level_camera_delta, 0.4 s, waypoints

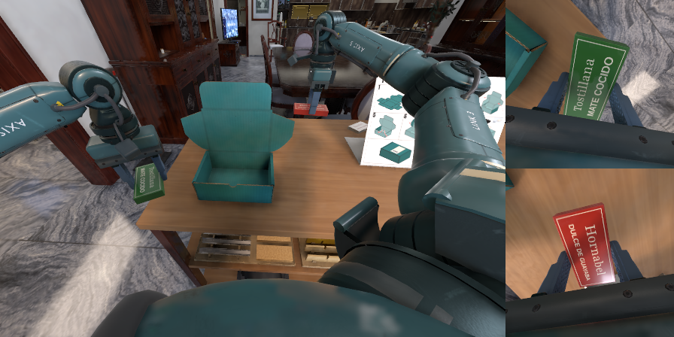R 201 229 570, 1 100 0, 15 0 99, 55. L -249 288 283, 0 100 1, -90 0 -44, 55. Base. Head -32 42. Camera 1225, 0 67 74, 100 0 0

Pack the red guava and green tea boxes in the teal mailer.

R470430420500505500490 L500500500500498500491 B500500500 E501500
